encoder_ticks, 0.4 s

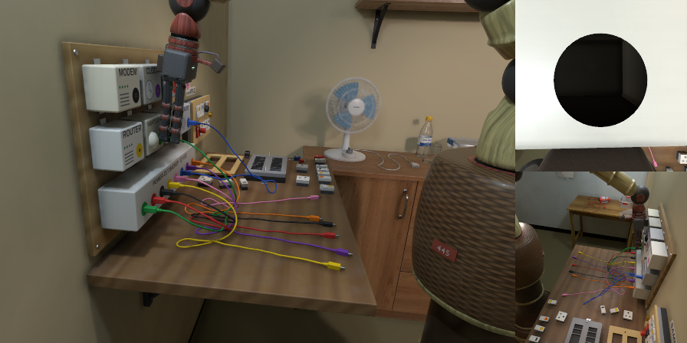R joints 25 37 18 62 -1 53 3, 739 -333 241, 14 -9 -99, -46 -89 1, 18. Torso joints 316. Base. Camera 859 451 405, -38 -87 -31, -92 38 4
2331,2472,2249,2754,2034,2654,2081,18,316,0,0,2048

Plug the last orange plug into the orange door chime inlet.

2337,2407,2254,2802,2058,2664,1988,18,316,0,0,2048
